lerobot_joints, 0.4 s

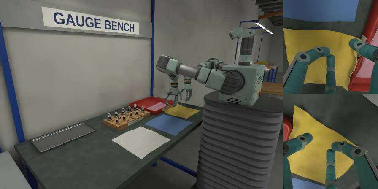R joints 100 38 -108 111 -115 91 45, 464 -171 939, 1 -1 -100, -100 0 -1, 29, tips 0 -47 147, 9 5 147, -9 5 147. L joints 106 16 -116 102 -101 78 94, 469 37 940, 1 -1 -100, 82 58 0, 29, tips 0 47 146, 9 -5 147, -9 -5 147. Torso joints 374. Base. Camera -192 1156 1372, 64 -72 -26, -75 -67 0
{"right_j1.pos": 100.0, "right_j2.pos": 37.6, "right_j3.pos": -107.8, "right_j4.pos": 111.2, "right_j5.pos": -114.6, "right_j6.pos": 91.2, "right_j7.pos": 45.1, "right_grip.pos": 20, "right_thumb_x.pos": 0.0, "right_thumb_y.pos": -46.8, "right_thumb_z.pos": 146.9, "right_index_x.pos": 8.7, "right_index_y.pos": 5.2, "right_index_z.pos": 146.7, "right_middle_x.pos": -8.7, "right_middle_y.pos": 4.8, "right_middle_z.pos": 146.8, "left_j1.pos": 105.8, "left_j2.pos": 15.5, "left_j3.pos": -115.7, "left_j4.pos": 101.6, "left_j5.pos": -100.9, "left_j6.pos": 77.9, "left_j7.pos": 93.7, "left_grip.pos": 20, "left_thumb_x.pos": 0.0, "left_thumb_y.pos": 46.6, "left_thumb_z.pos": 146.5, "left_index_x.pos": 9.0, "left_index_y.pos": -5.0, "left_index_z.pos": 146.6, "left_middle_x.pos": -8.6, "left_middle_y.pos": -5.0, "left_middle_z.pos": 146.5, "t1.pos": 373.9, "forward.pos": 0.0, "left.pos": 0.0, "turn_left.pos": 0.0}

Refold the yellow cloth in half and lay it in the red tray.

{"right_j1.pos": 100.8, "right_j2.pos": 38.1, "right_j3.pos": -108.5, "right_j4.pos": 115.6, "right_j5.pos": -114.8, "right_j6.pos": 90.6, "right_j7.pos": 49.2, "right_grip.pos": 20, "right_thumb_x.pos": 0.0, "right_thumb_y.pos": -47.3, "right_thumb_z.pos": 146.9, "right_index_x.pos": 9.0, "right_index_y.pos": 4.7, "right_index_z.pos": 146.4, "right_middle_x.pos": -8.0, "right_middle_y.pos": 4.3, "right_middle_z.pos": 146.9, "left_j1.pos": 107.1, "left_j2.pos": 15.7, "left_j3.pos": -116.6, "left_j4.pos": 105.7, "left_j5.pos": -100.7, "left_j6.pos": 76.4, "left_j7.pos": 77.8, "left_grip.pos": 20, "left_thumb_x.pos": 0.0, "left_thumb_y.pos": 46.1, "left_thumb_z.pos": 146.6, "left_index_x.pos": 9.0, "left_index_y.pos": -5.0, "left_index_z.pos": 146.8, "left_middle_x.pos": -8.0, "left_middle_y.pos": -5.0, "left_middle_z.pos": 146.9, "t1.pos": 372.7, "forward.pos": 0.0, "left.pos": 0.0, "turn_left.pos": 0.0}
